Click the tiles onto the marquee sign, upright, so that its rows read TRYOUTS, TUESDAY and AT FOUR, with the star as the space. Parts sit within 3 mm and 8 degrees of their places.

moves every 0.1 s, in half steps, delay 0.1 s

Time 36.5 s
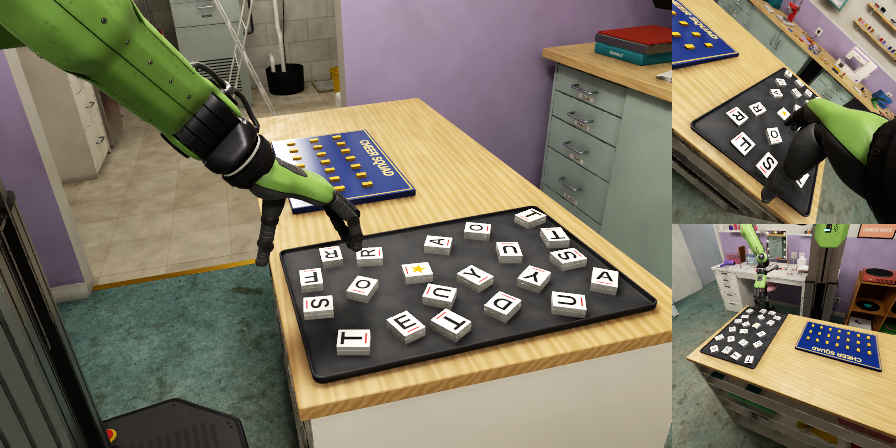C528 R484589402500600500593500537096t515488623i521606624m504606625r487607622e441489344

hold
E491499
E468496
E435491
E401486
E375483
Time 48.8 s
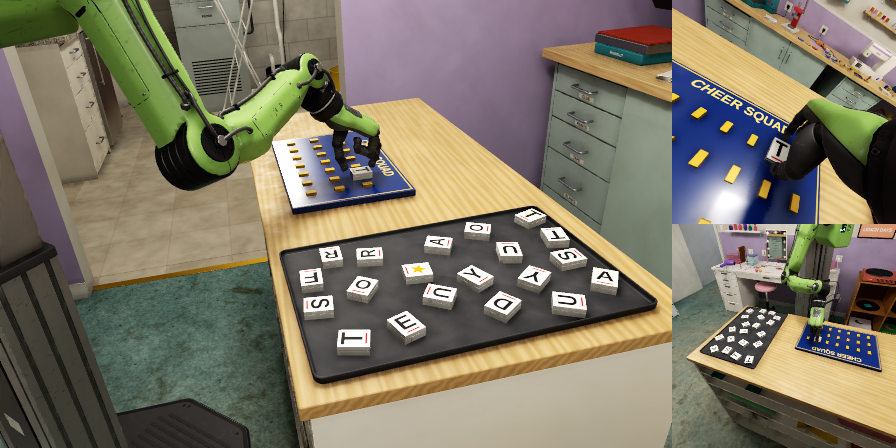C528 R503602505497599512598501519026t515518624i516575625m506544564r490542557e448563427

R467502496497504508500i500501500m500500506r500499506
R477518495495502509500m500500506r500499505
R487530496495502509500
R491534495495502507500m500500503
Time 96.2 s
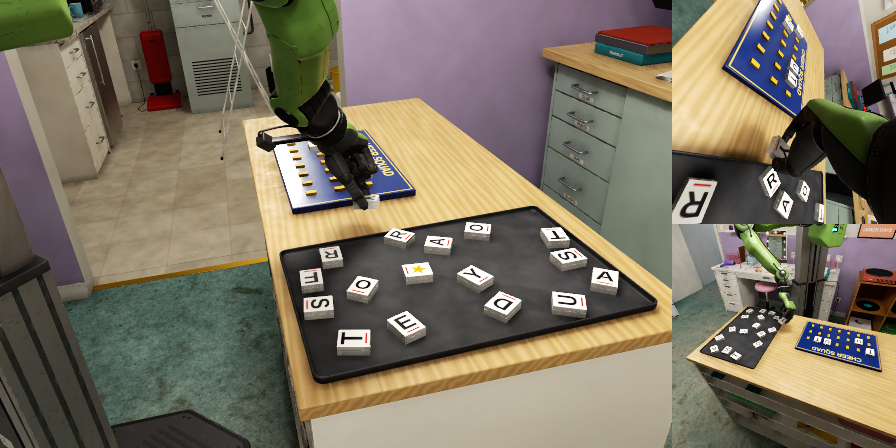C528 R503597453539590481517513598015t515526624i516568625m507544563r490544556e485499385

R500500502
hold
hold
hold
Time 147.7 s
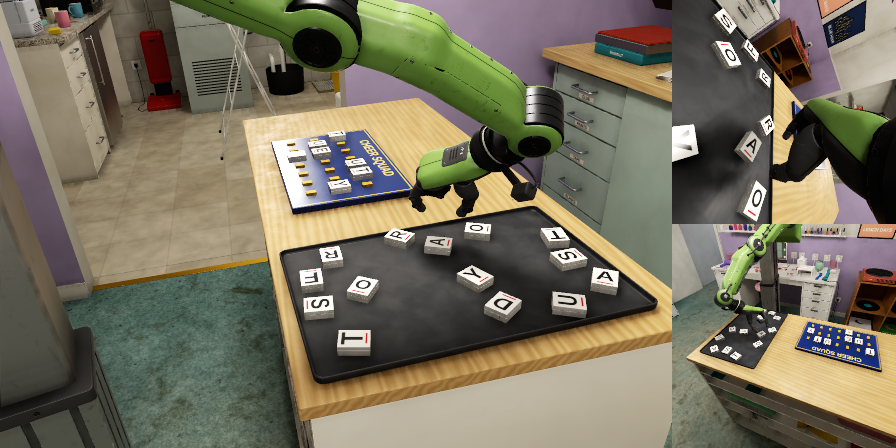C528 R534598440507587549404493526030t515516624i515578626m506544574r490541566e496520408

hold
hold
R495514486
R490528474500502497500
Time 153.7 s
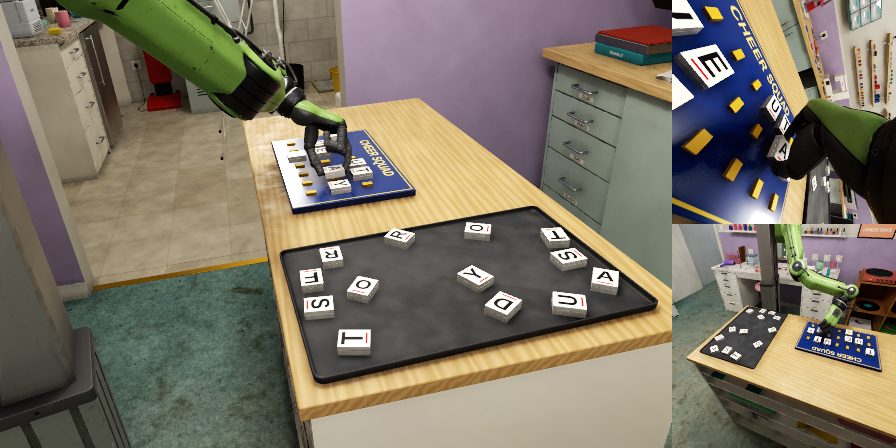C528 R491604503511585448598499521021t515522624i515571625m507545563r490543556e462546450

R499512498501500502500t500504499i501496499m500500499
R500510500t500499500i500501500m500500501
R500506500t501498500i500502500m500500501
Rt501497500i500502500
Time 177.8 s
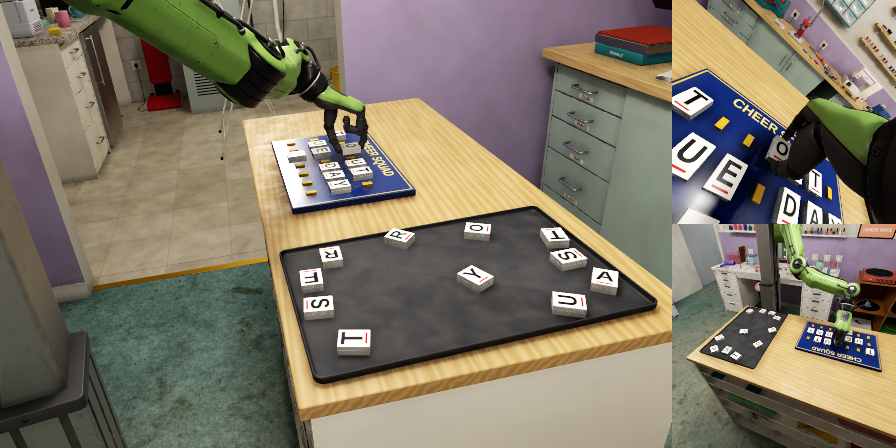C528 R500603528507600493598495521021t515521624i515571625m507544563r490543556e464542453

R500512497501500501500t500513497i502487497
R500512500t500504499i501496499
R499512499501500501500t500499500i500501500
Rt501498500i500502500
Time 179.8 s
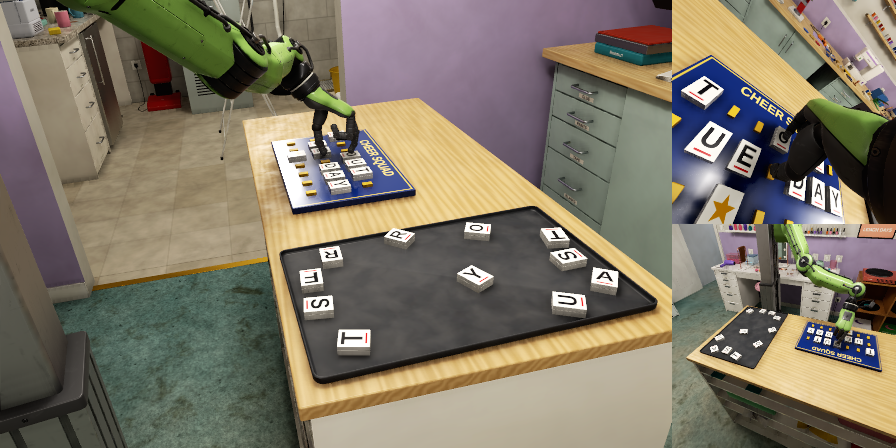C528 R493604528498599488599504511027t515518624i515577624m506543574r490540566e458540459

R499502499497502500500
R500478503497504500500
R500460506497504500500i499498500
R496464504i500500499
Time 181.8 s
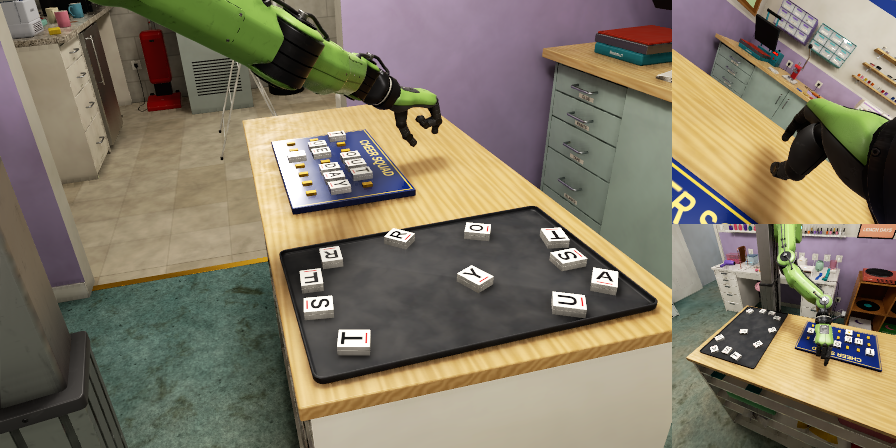C528 R542598525527594519587468538024t515520624i515574625m506543574r490540566e480533442

R576490443500470489500
R563494436497466491500
R553498431496466496500
R543500427493466499500
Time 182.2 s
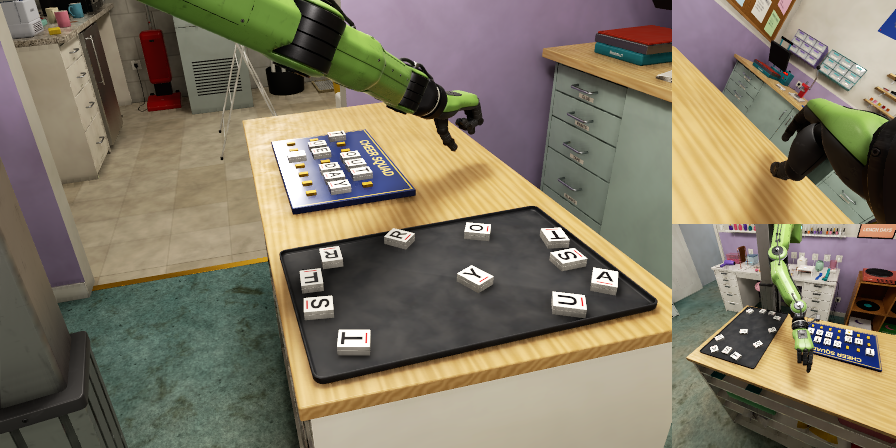C528 R559596513530592526573460556024t515520624i515574625m506543574r490540566e488528434

R532502421491466503500
R522504414490468507500
R514506405487468510500
R504506401486470514500
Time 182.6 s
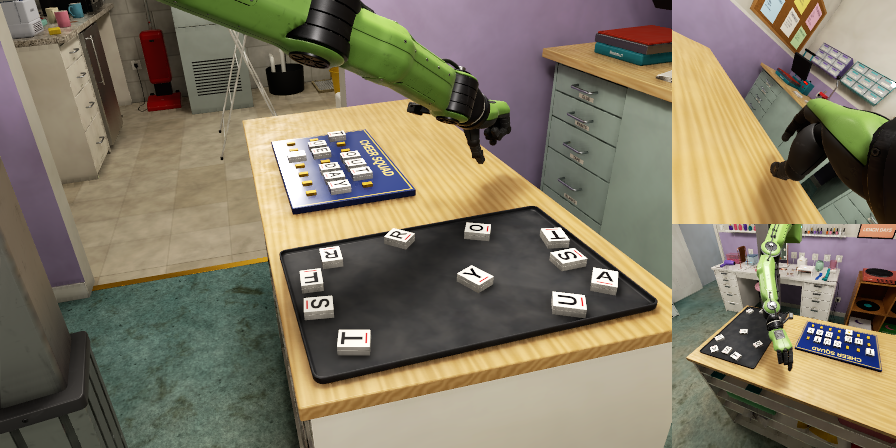C528 R567597496522594527557465574024t515520624i515574625m506543574r490540566e493524427

R496506395486472517500
R487504395486474520500
R479504395484476521500
R473504398486480522500
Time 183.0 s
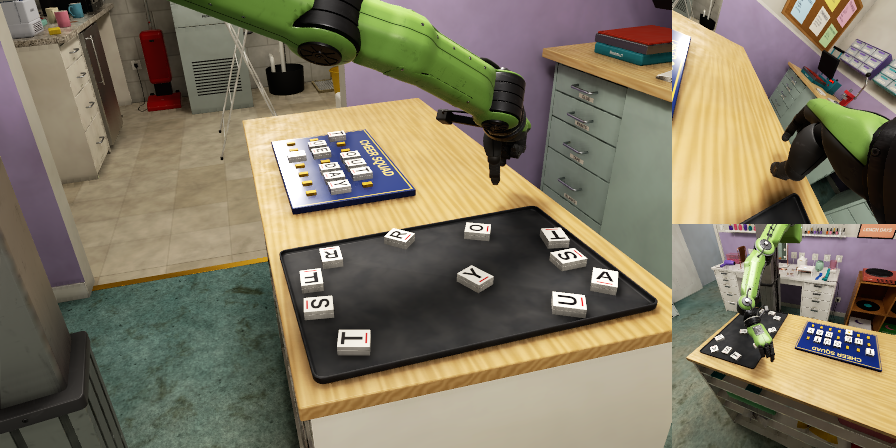C528 R565599471504598518541482589024t515520624i515574625m506543574r490540566e496521418

R469502399487482524500
R464496401487484527500
R464490409488486525500
R477490445493492515500
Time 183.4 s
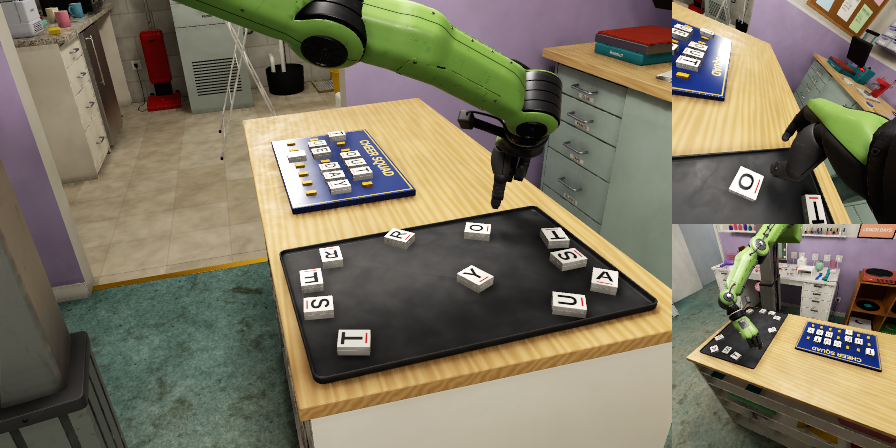C528 R559599451487599509532495595024t515520624i515574625m506543574r490540566e497521412

R490496482497496506500
hold
hold
hold
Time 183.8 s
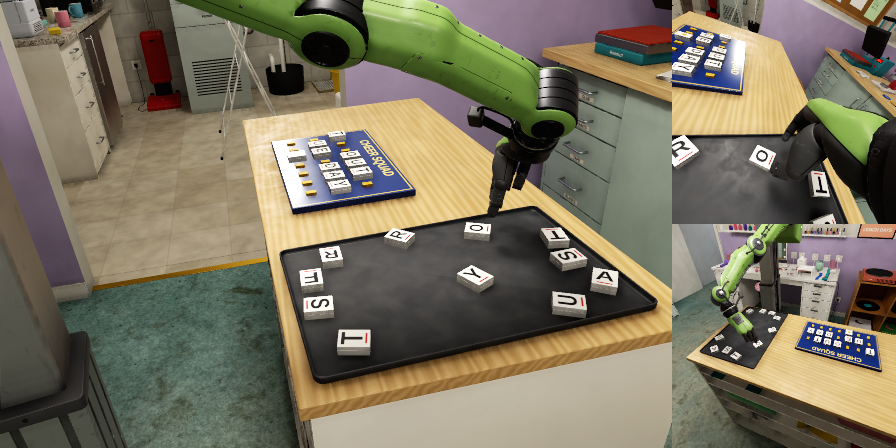C528 R556598444480598506528500596024t515520624i515574625m506543574r490540566e498520410

hold
R486514503500500503500
R476528507499498504500
R477534505
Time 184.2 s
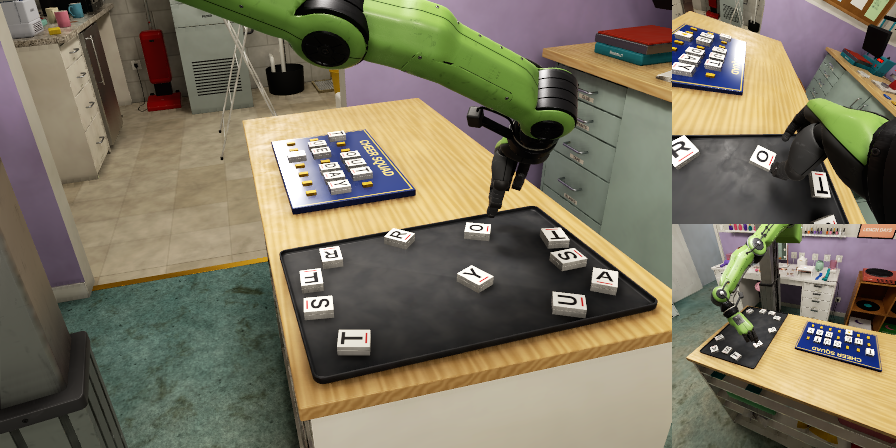C528 R555599444479598505528501596024t515520624i515574625m506543574r490540566e498520409

R484532504500500497500
R490532501500502494500
R496528501500504494500t500504500i500497500
R497524500500504494500t500505500i500496500
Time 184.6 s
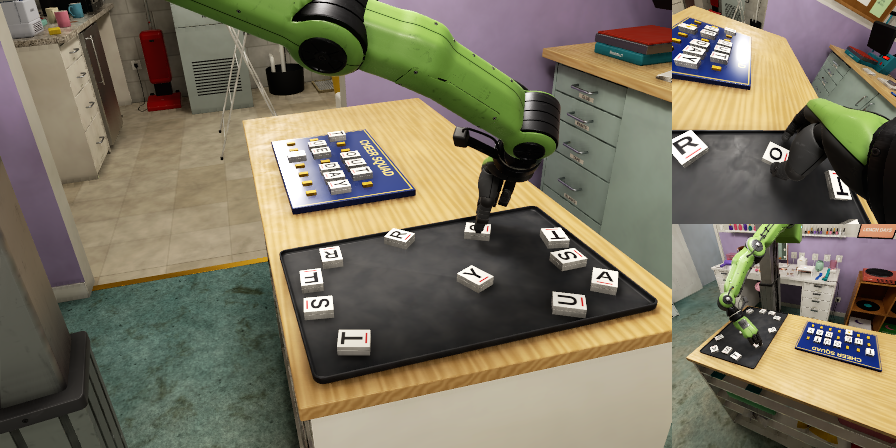C528 R551606445480598505528501596024t515520624i515574625m506543574r490540566e497522408

R499518501500502494500
R499510501t500504500i500496500
R500504500t500503500i500496500
Rt500499500i500501500
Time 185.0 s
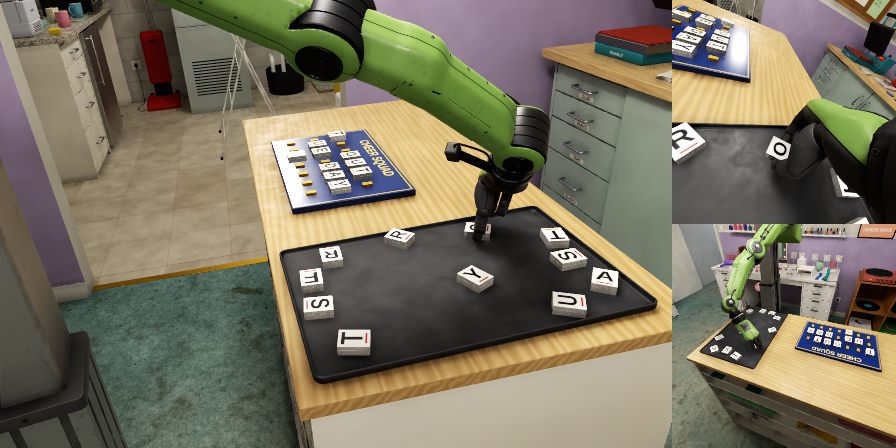C528 R551610445483598505530500595017t515524624i516570625m506543574r490540566e496523407

R500498500t500505499i500495499m500500499
R500492500500500503500t501511497i501488497m500500497r500500497
R500484500500498506500t501516496i502484496
R501470499500496506500m500500497r500500497
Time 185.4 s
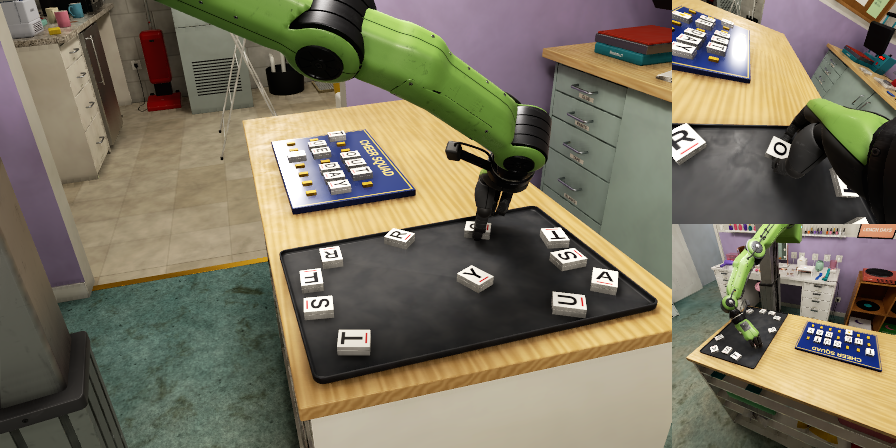C528 R551609445482598505530501595015t515526624i515568625m506543572r490540564e496523407

R504462504501496507500t501516496i502484496m500500497r500500497
R515470524504506501500m500500497
R529484550507518493500m500500497r500500497
R547488580510530485500m500500497r500501497
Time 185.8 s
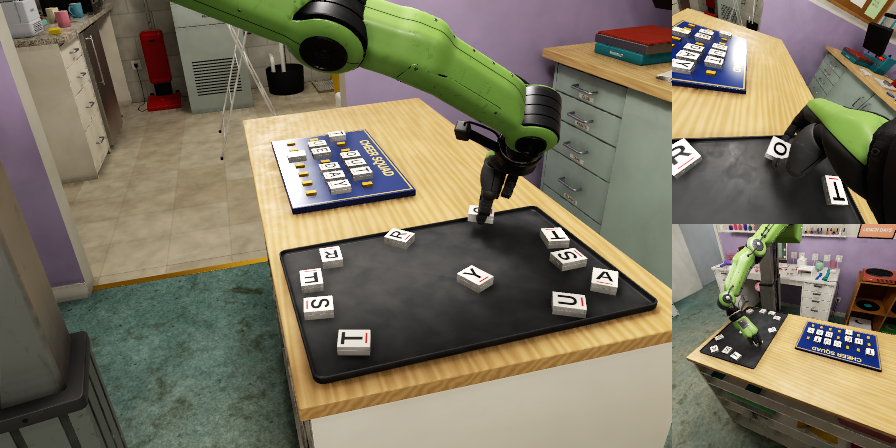C528 R554603448480598507532499595014t515526624i515568625m506543569r490540561e497521409

R557484601516540482500
R560480610520548483500m500500497r500501498
R557476610524554485500
R550476605528560489500m500501497r500501498
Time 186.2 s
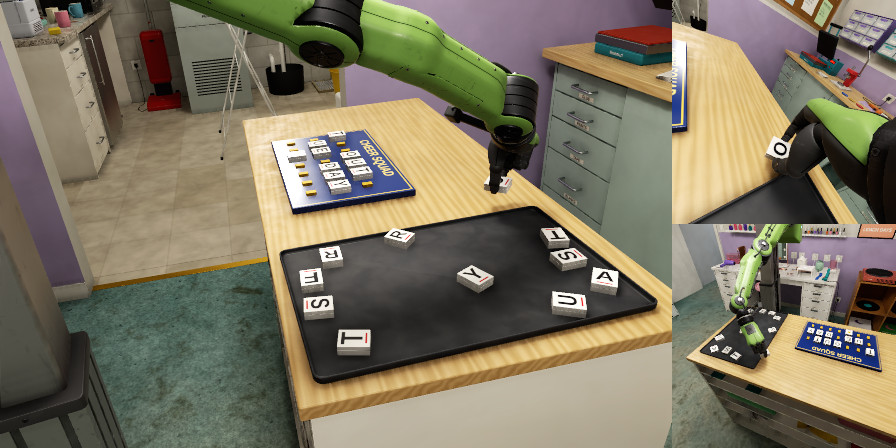C528 R566599470496597523558483580014t515526624i515568625m507543565r490541558e496522417

R540478598531564495500
R529482587531564500500
R517486578531564503500
R506488569531564506500
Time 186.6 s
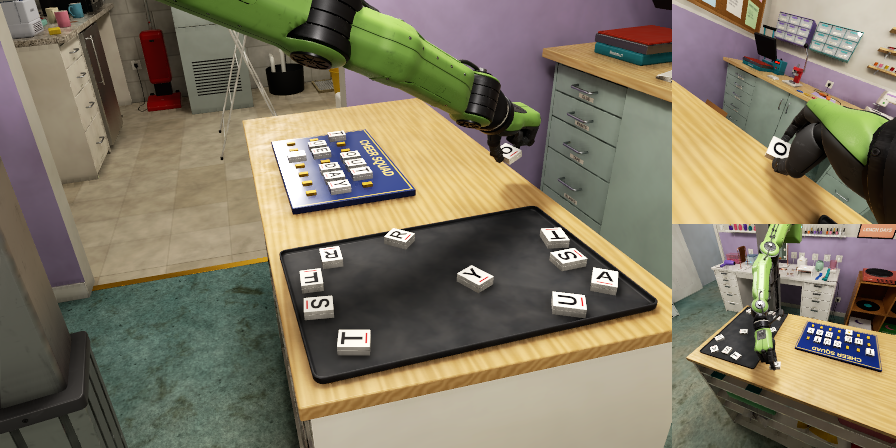C528 R574595491513590541586469541015t515526624i515568625m507544563r490542556e493524426

R494488565531564512500
R481490561531564515500
R470492558528562517500
R453496555527562522500
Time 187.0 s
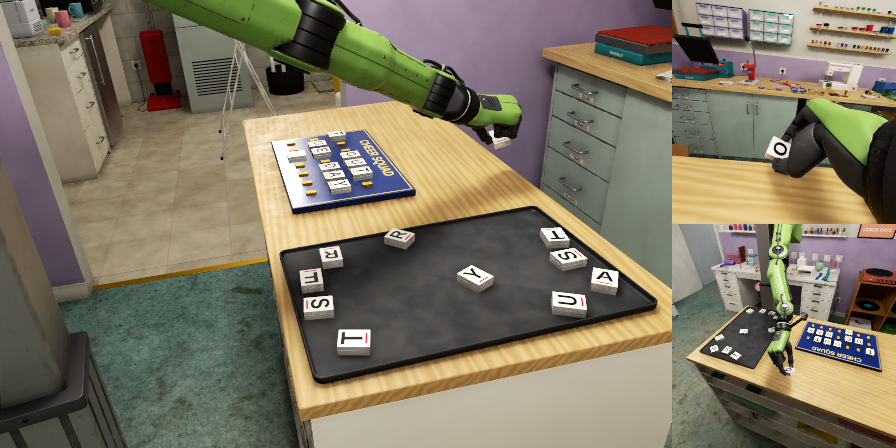C528 R572592505528581551596474489015t515526624i515568625m507544563r490542556e487528437

R437498550524562524500
R423502539518562524500
R411506529512562527500
R394508531510556530500
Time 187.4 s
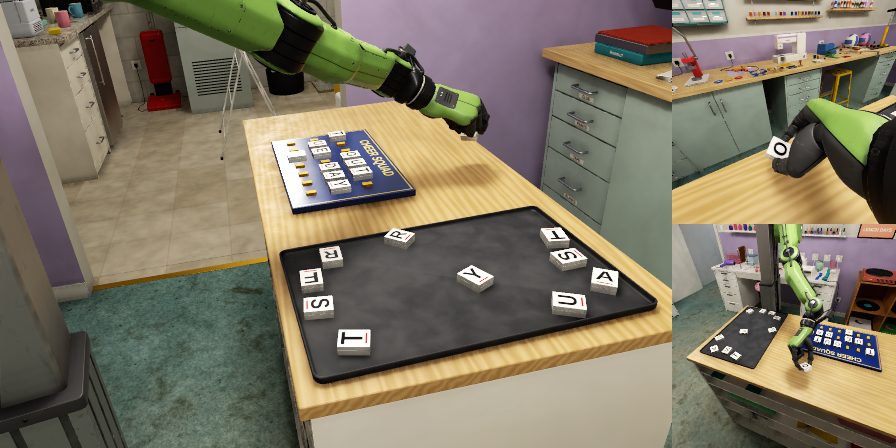C528 R556593515538579547580498440015t515526624i515568625m507544563r490542556e477530451

R382504540507548530500
R375506538502540528500
R374508531498534527500
R372510524494528525500
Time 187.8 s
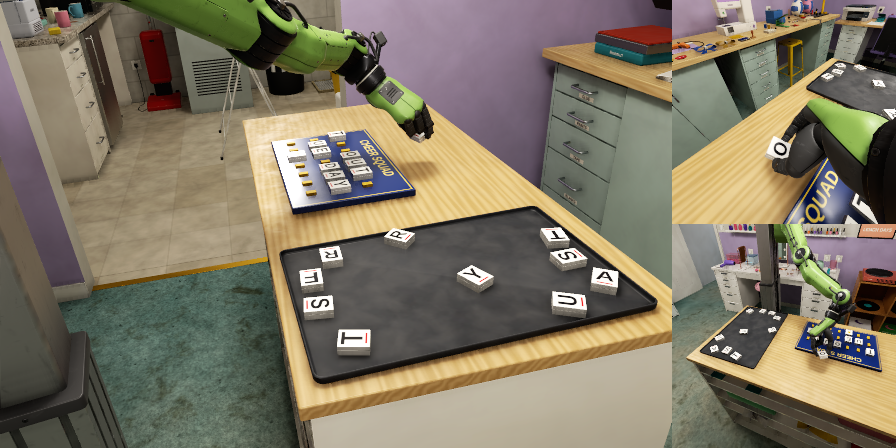C528 R533594522535585540558513420015t515526624i515568625m507544563r490542556e469530460

R372510518491524525500
R371512511488522522500
R370512504484520521500
R370512498481516518500
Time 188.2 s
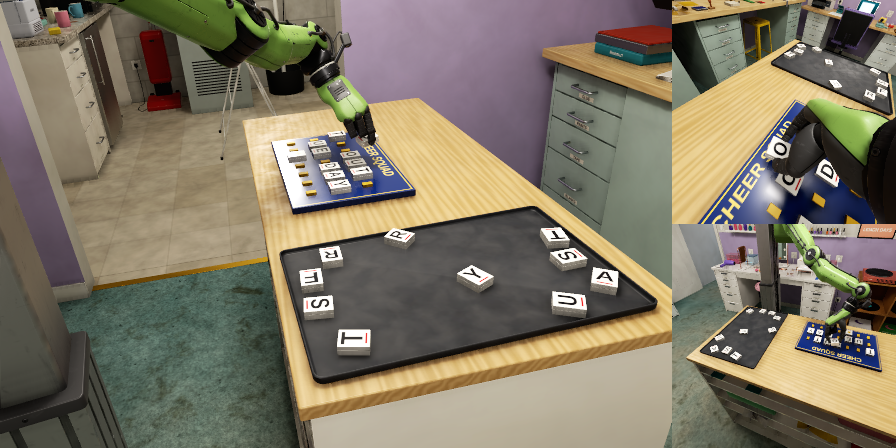C528 R505597525526592528540516410015t515526624i515568625m507544563r490542556e458530468

R373510490479514518500
R373510482476512515500
R377504475474512514500
R398498473476512510500
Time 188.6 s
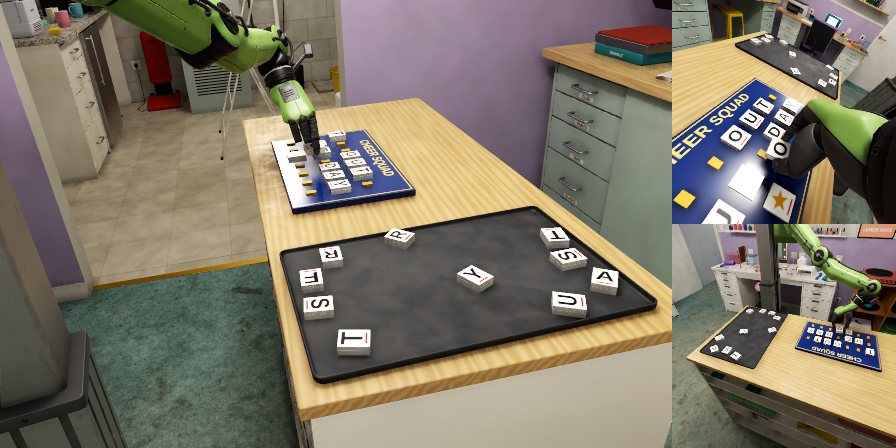C528 R477599522517598510529505404015t515526624i515568625m507544563r490542556e446531473

R427492477479510507500
R462494484487506504500
hold
hold
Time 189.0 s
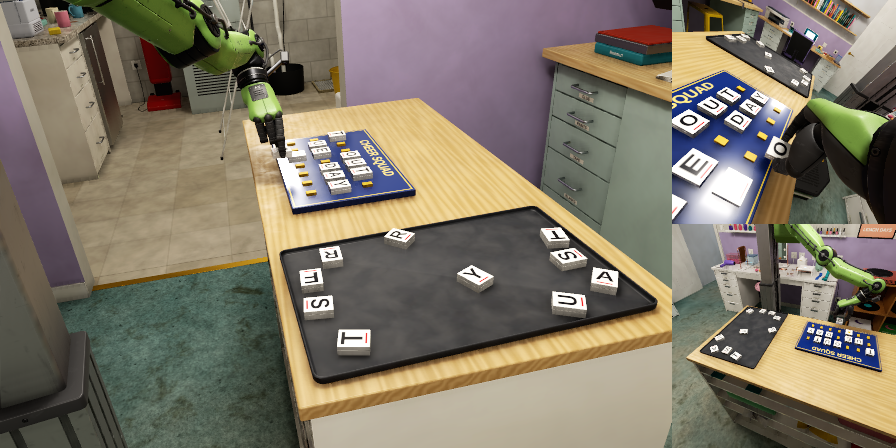C528 R464598518513599497523494403015t515526624i515568625m507544563r490542556e438531476

hold
B500500499
B500500490
B500500476
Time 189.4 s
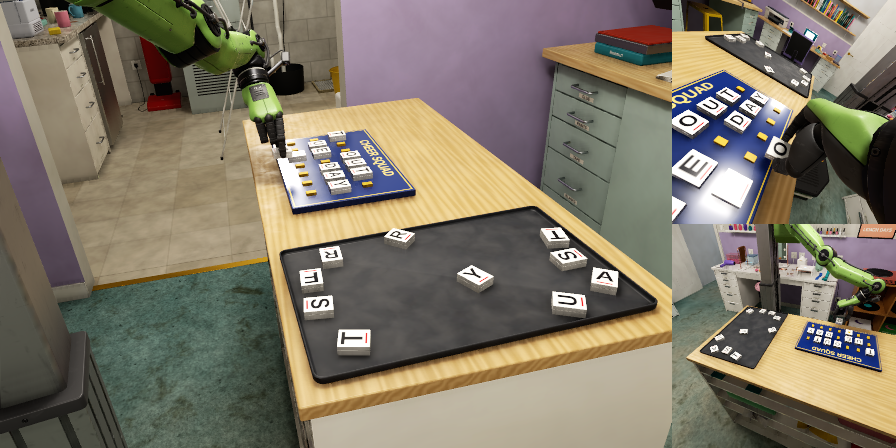C528 R464598518513599497523494403015t515526624i515568625m507544563r490542556e438531476

B500500466
R504500499 B500500471
hold
R496498502
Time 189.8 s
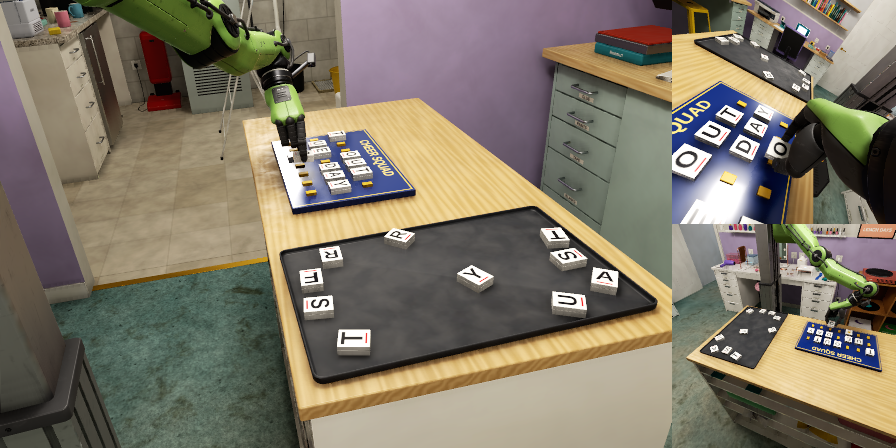C528 R477598510513599496515494401015t515526624i515568625m507544563r490542556e446531472

hold
hold
hold
hold
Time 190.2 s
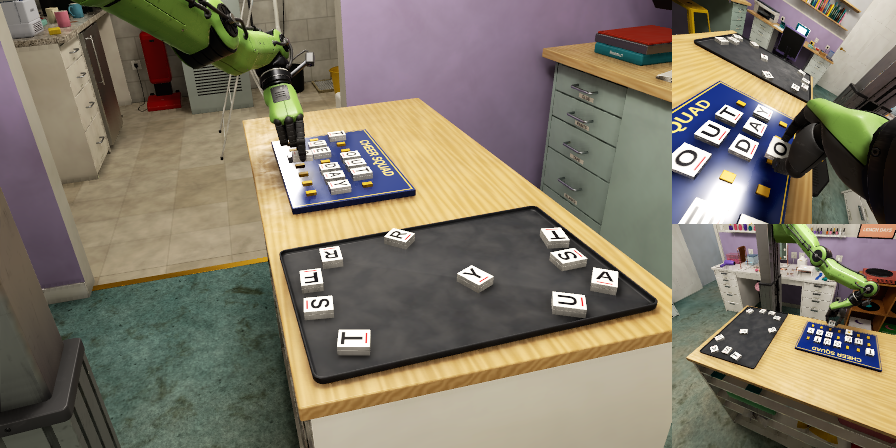C528 R475598511513599496515494401015t515526624i515568625m507544563r490542556e446531472

R497516500507494492500
R491532498512490486500
R491534495511492491500
R497522497
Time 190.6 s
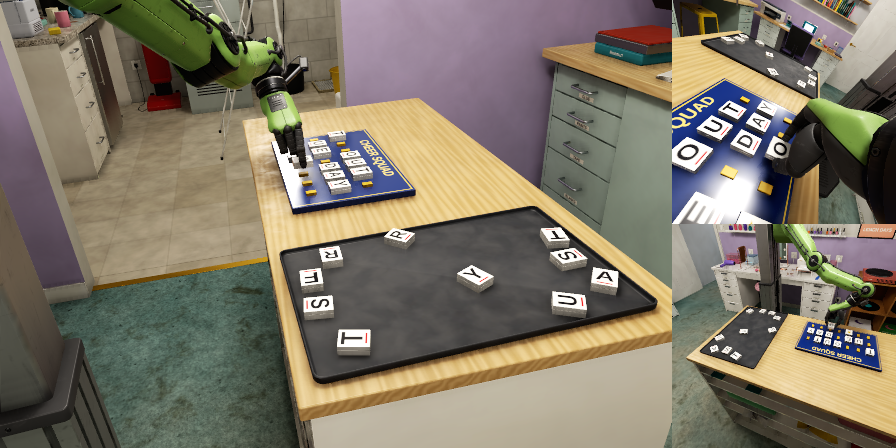C528 R474603511519598502520499402015t515526624i515568625m507544563r490542556e446539466

R500516500
R500514500502500501500t501512497i501488497r500501500
R499512502t500504499i500496499r500501500
R499508502t500499500i500501500r500499500
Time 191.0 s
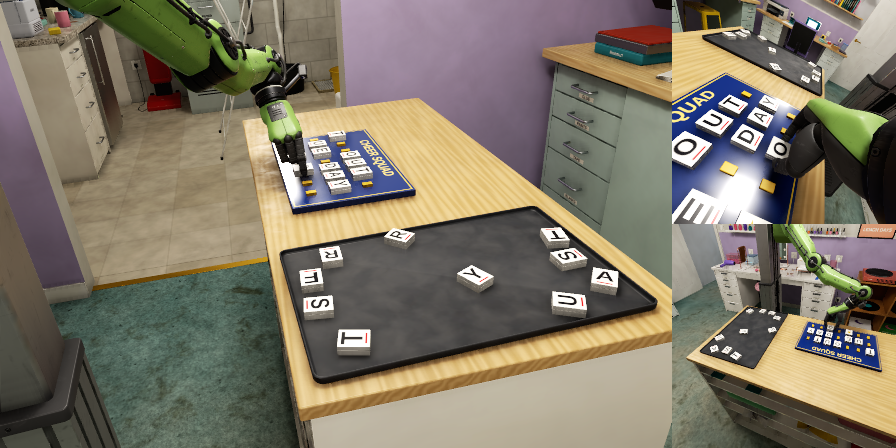C528 R475606511519598503520499402015t515526624i515568625m507544563r490543556e445539466

R500504500t500498500i501502500r500499500
R500502500t500498500i501502500
hold
R500498500
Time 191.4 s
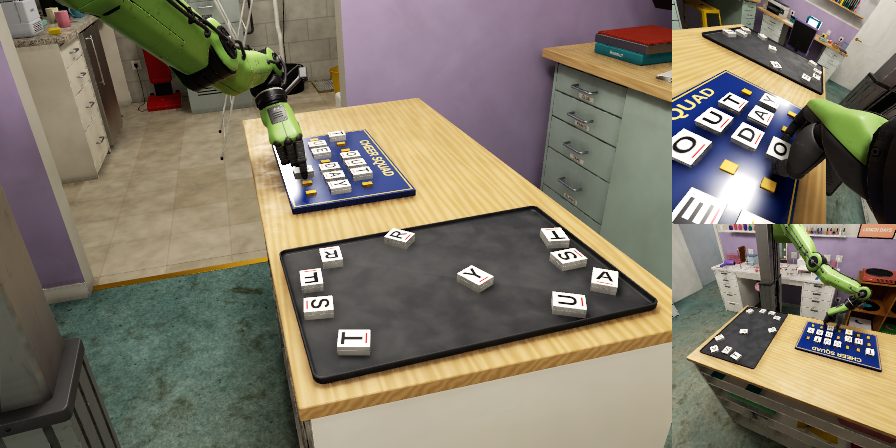C528 R475606511518598504520500402019t515523624i516570625m507544563r490542556e445538467

R500486500t500499500m500499504r500499503
R499474502500500497500i499501500m500499507r500499505
R498476509501498498500m500499507r500499505
R496486517504498501500m500500506r500499506
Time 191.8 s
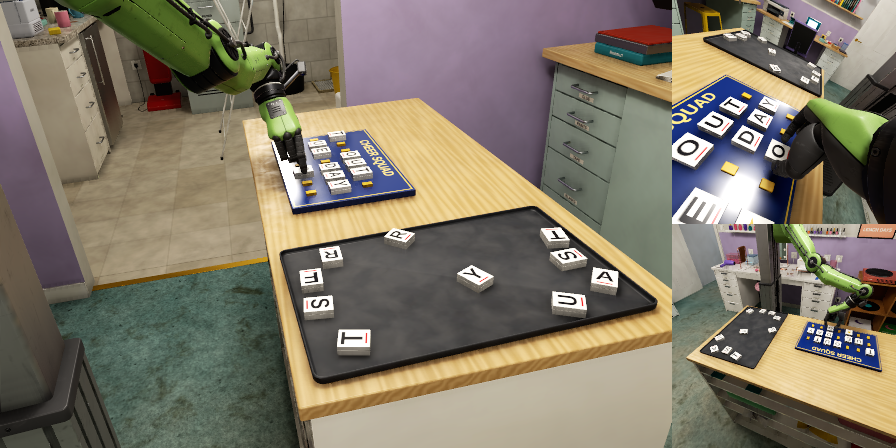C528 R474603511519598504520500402019t515523624i515571625m507543568r490541560e446539466

R496494526507500504500m500500502r500499505
R495502527510500504500m500500502
R496514517m500500502r500500502
R500526506504498501500
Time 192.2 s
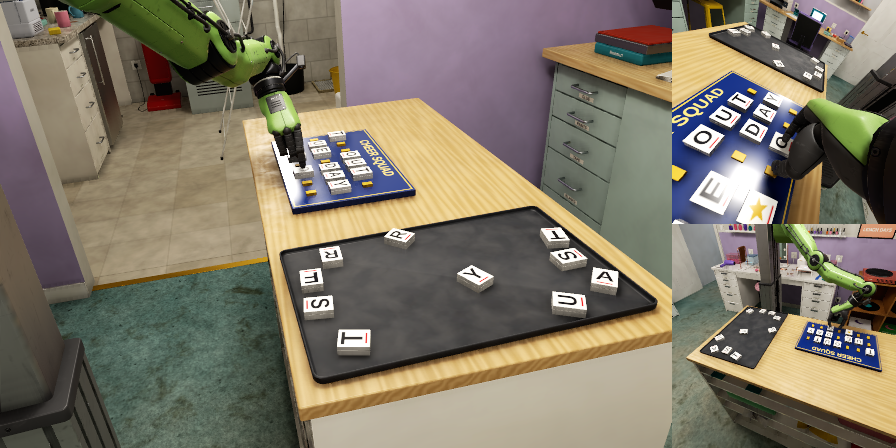C528 R473603517517598509521506402020t515523624i515572625m507543572r490540565e445536468

R503530500504498501500t500499500m500501502
R503538500
R503538503
R502534507i500505502
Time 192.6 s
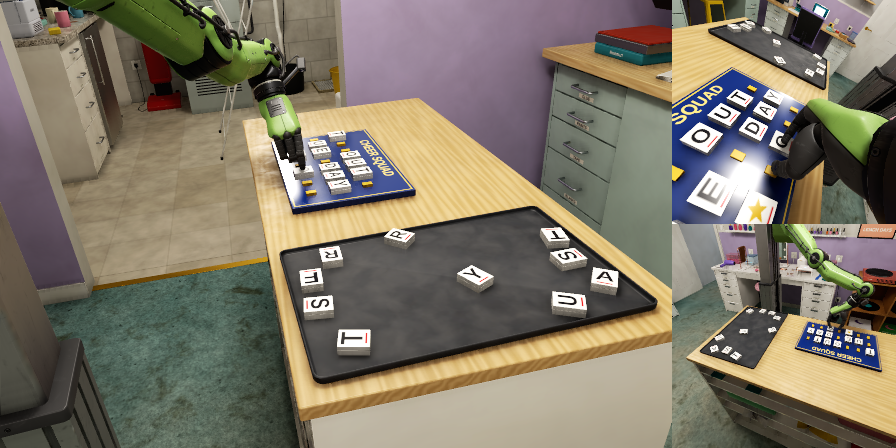C528 R474604515517598511521507402019t515522624i515567623m507544574r490540566e444535469

R501516511i499507503
R499496510500500500500
R501474508498500499500i499507503
R500456503497500497500
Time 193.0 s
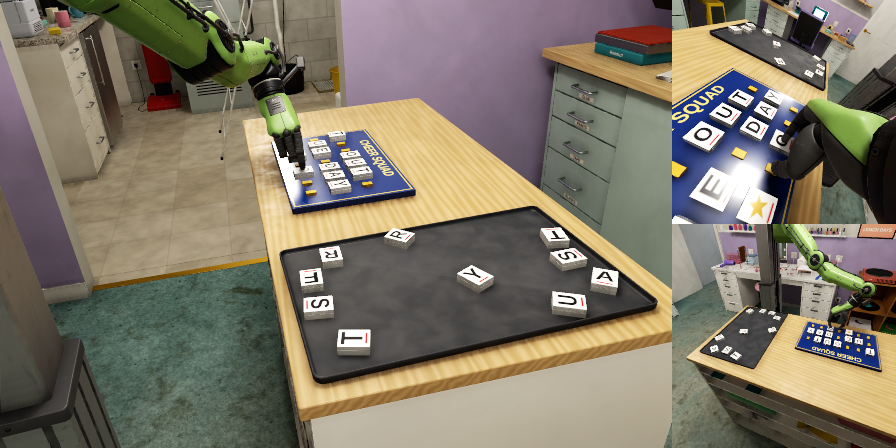C528 R474602517517598509521505402022t515522624i515574626m507544574r490540566e445537468

R498462499i500499500
Ri500497499
Ri500497499
Ri500498499
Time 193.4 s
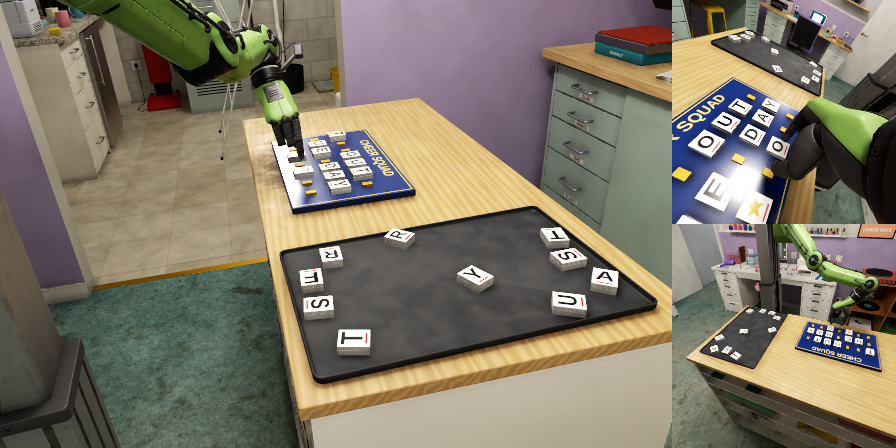C528 R473597516518598509521505402022t515522624i515573626m507544574r490540566e446537468

hold
hold
B502500496
B509500483
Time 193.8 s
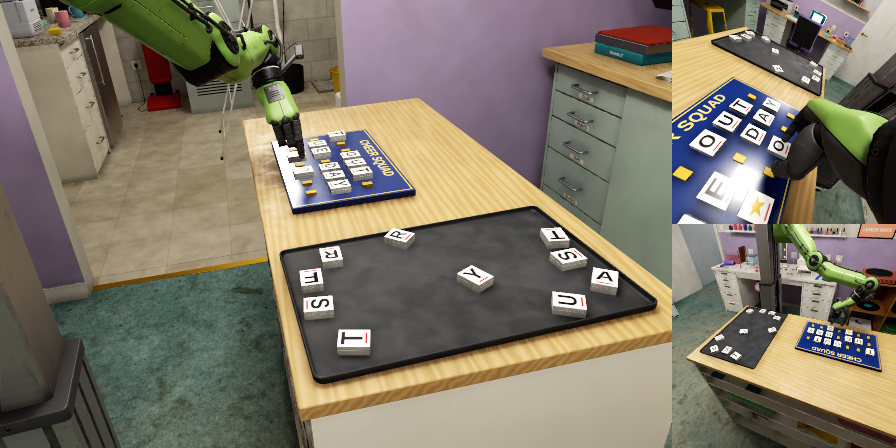C528 R474597517518598509521505402021t515522624i515572625m507544574r490540566e446537468

B517499466
R503504503 B525499450
B531498440
B534498435
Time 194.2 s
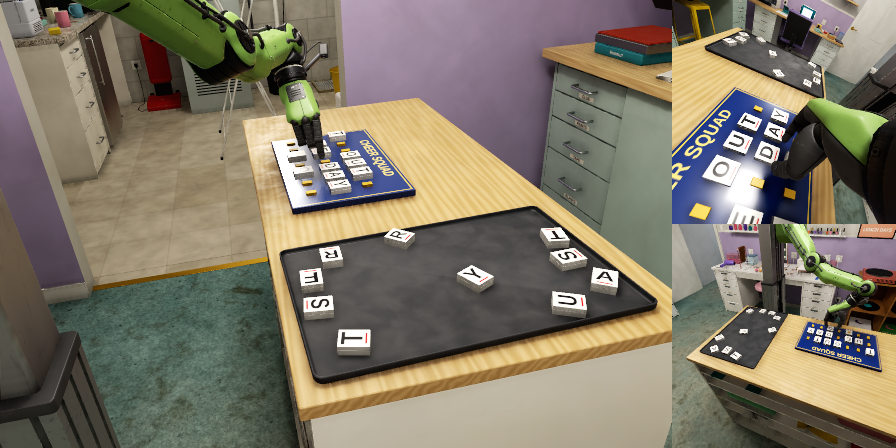C528 R487597514519598507510505401021t515522624i515572625m507544574r490540566e453537468

B533498435
B530498443
B524499453
B516499469
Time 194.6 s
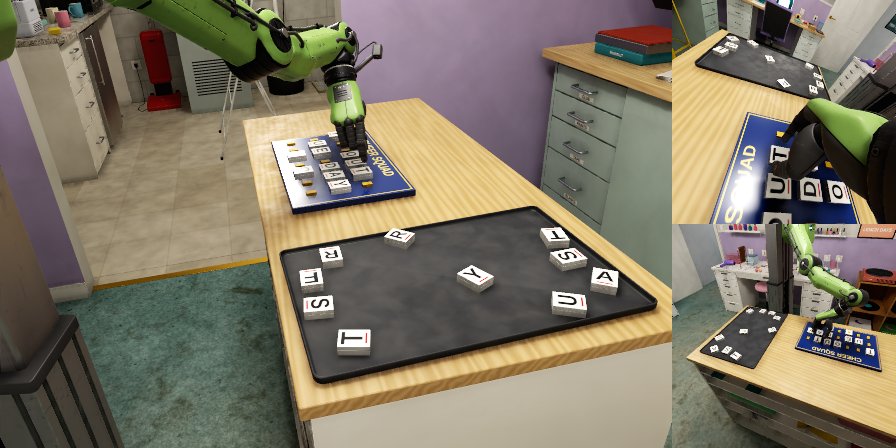C528 R509597506520598503492505400021t515522624i515572625m507544574r490540566e467537468

B507500485
R496496499 B500500488
B495500475
R500498496 B492500456
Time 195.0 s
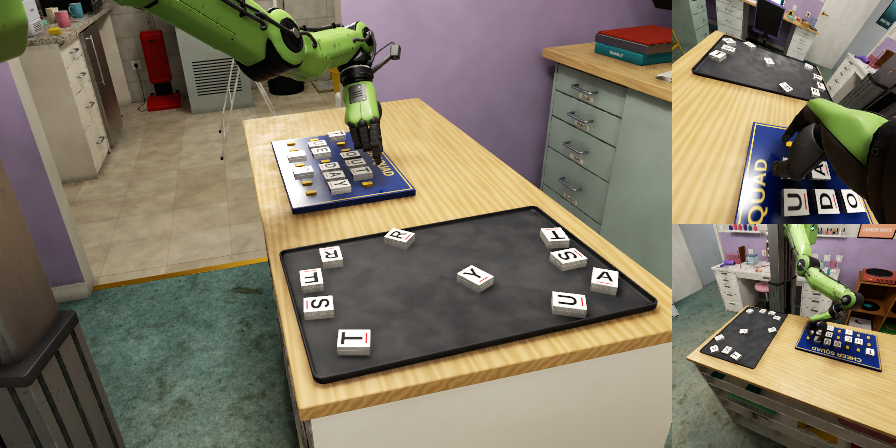C528 R514597502520598502486505401021t515522624i515572625m507544574r490540566e471537466

B490500443
B490500439
R502500499 B491500445
B494500459
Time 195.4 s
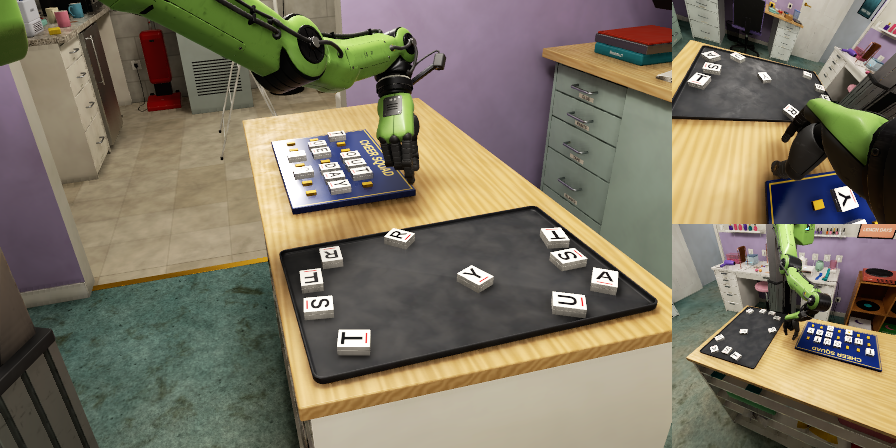C528 R531597471520598498468505405021t515522624i515572625m507544574r490540566e482537443

R495500505 B497500478
hold
R497500506
hold
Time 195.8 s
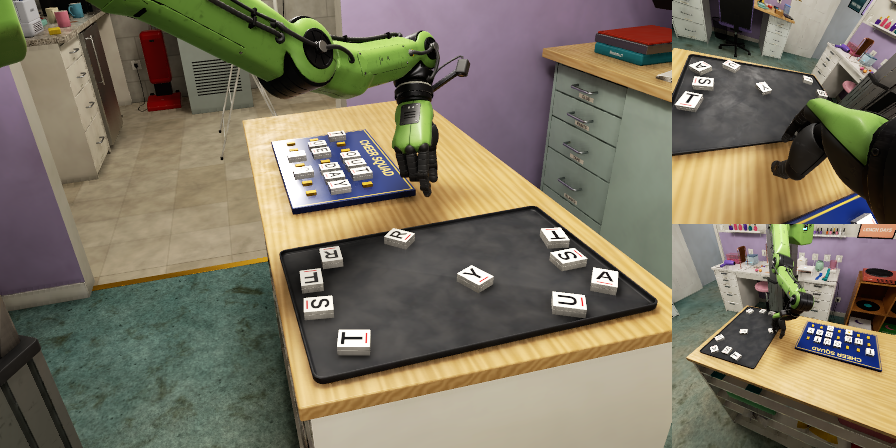C528 R533597465520598498464505407021t515522624i515572625m507544574r490540566e483537439

hold
hold
hold
hold
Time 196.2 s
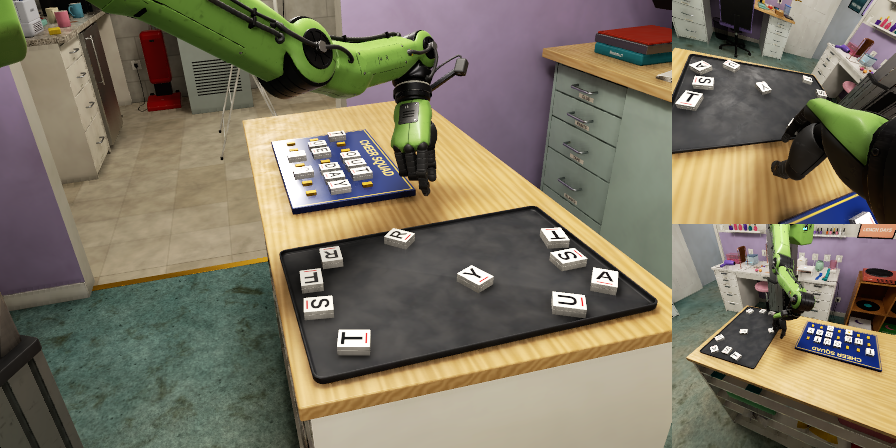C528 R533597465520598498465505407021t515522624i515572625m507544574r490540566e483537439

R528506474500492498500t500498501i500502500
R558510446499484494500
R573508430499482492500
R572502432499482492500
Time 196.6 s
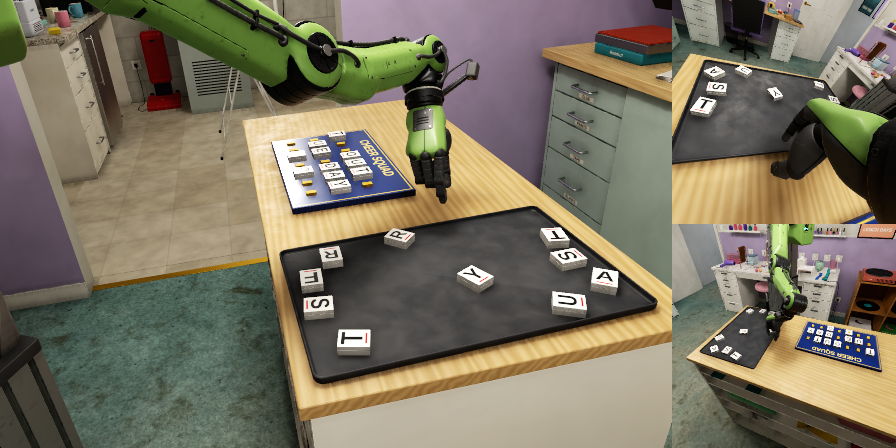C528 R541598458523597499472505404024t514520625i515573625m507544574r490540566e485538435

R568498433495480493500
R564498430493478493500
R561500426491476493500
R559500426491474495500
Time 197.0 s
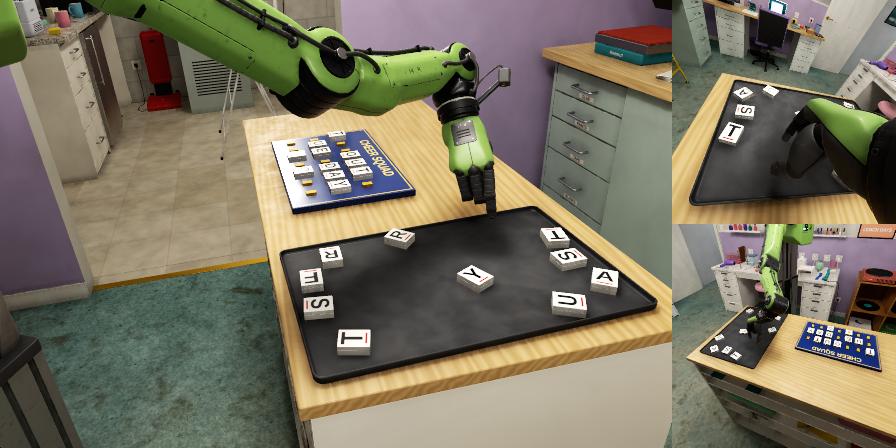C528 R556598443528596499487503401024t514520625i515574625m507544574r490540566e491538423

R557498423486472496500
R553496425484470496500
R548494430484470498500
R541494439484472500500
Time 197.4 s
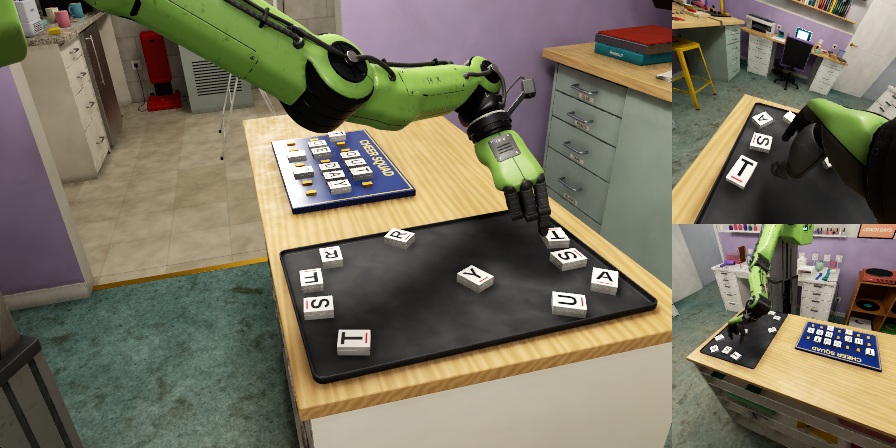C528 R568598426531595496509493401024t514520625i515574625m507544574r490540566e494539411

R525496463490482499500
R508498487496494499500
hold
hold
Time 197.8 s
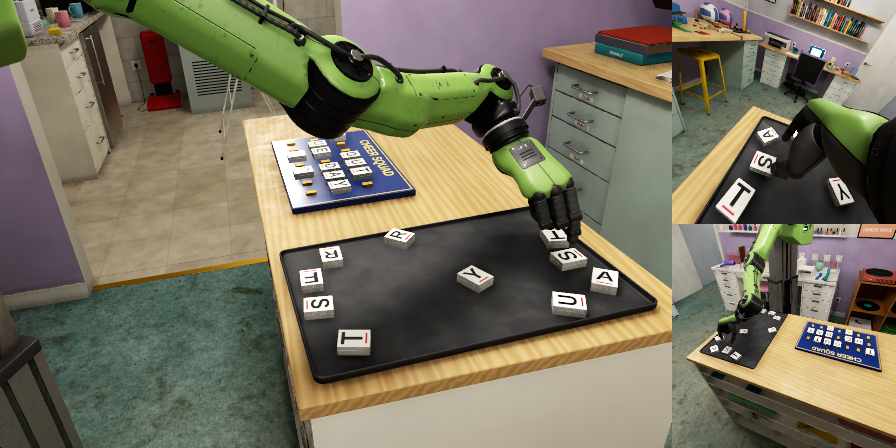C528 R573597420531595494519487403024t514520625i515574625m507544574r490540566e496538404

hold
hold
R512516502506498501500
R524530503512496502500
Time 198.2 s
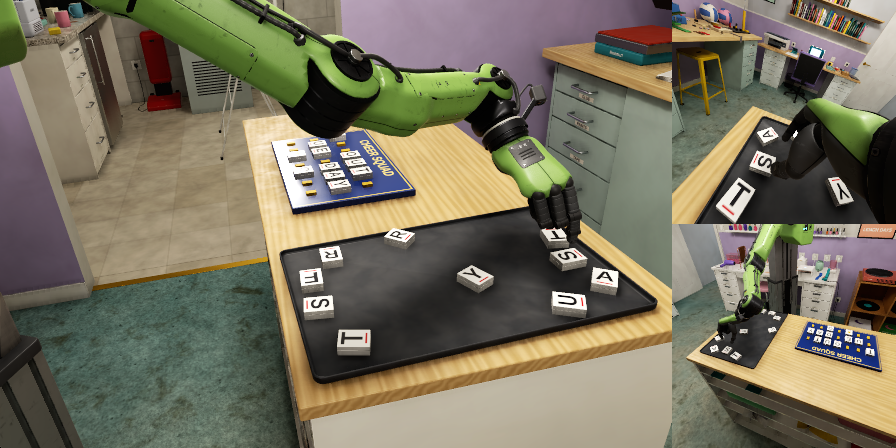C528 R573598420531595494519488403024t514520625i515574625m507544574r490540566e496538404

R526536504512496504500
R520534503512496502500
R510530501510496501500
R502528500t501506500i500495500
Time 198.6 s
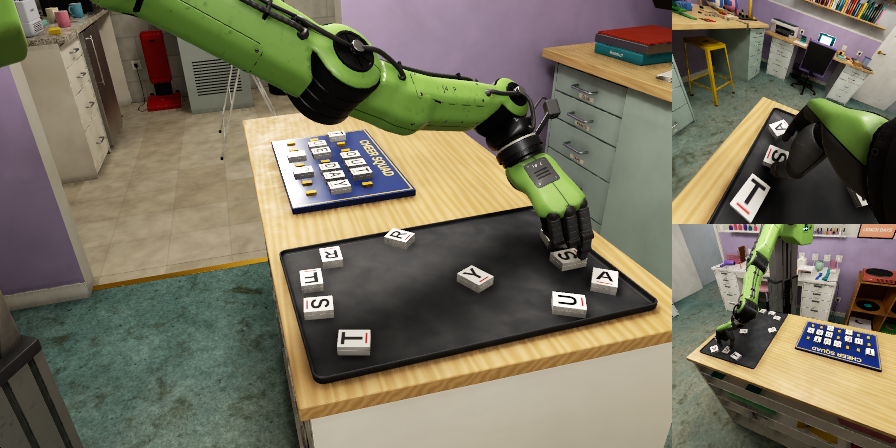C528 R578605421529596503522497403024t514520625i515574625m507544574r490540566e496536410

R498524500504498499500t501507500e497502508
R498520500504498499500t500507500i500495500
R500508500t500506500i500494500
Rt500504499i501495499
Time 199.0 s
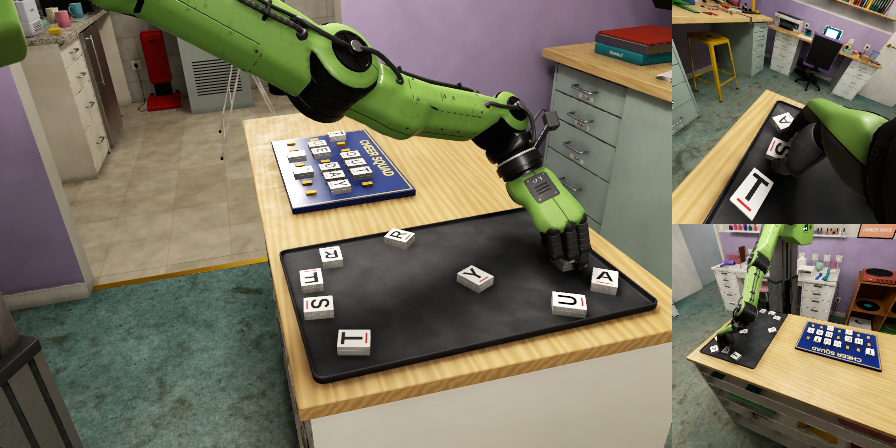C528 R578610421529595507524500403016t515526625i515570626m507544574r490540566e496536412

R500502500500500500500t501510497i502488497m500500497r500501498
R500500500t501517495i502483495r500500497
R500494500t501518495m500500497
R500484500496502499500t501518495i502483495m500500497r500500497
